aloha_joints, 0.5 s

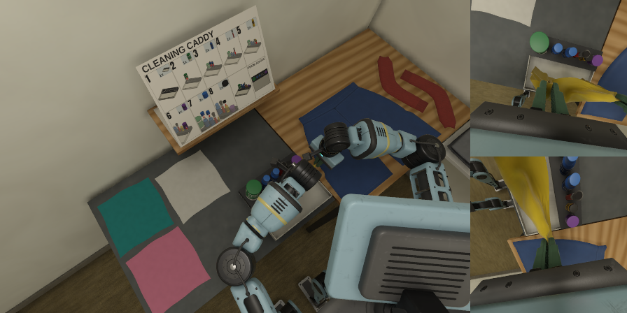R joints 110 49 -73 104 90 -103 -35, 498 -257 247, 0 0 -100, 100 0 0, 2. L joints 116 -3 -77 79 78 -102 80, 498 -85 268, 16 1 -99, 0 -100 -1, 11. Torso joints 416. Base. Camera 369 233 1210, 32 -24 -92, -60 -80 0
[2.021, -0.050, -1.343, 1.384, 1.362, -1.774, 1.393, 0.10, 1.920, 0.854, -1.270, 1.821, 1.562, -1.806, -0.618, 0.02, 0.416, 0.000, 0.000, 0.000]

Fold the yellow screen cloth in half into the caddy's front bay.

[2.042, -0.065, -1.333, 1.303, 1.360, -1.768, 1.329, 0.05, 1.960, 0.816, -1.290, 1.734, 1.561, -1.813, -0.665, 0.00, 0.417, 0.000, 0.000, 0.000]
